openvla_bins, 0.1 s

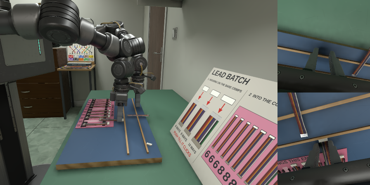R -84 107 707, -10 96 27, 13 28 -95, 23. L -7 57 855, -2 96 28, 13 28 -95, 28. Camera 339, 2 -96 -28

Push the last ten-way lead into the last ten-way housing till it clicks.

121 128 127 128 130 123 54 129 127 128 128 128 128 64
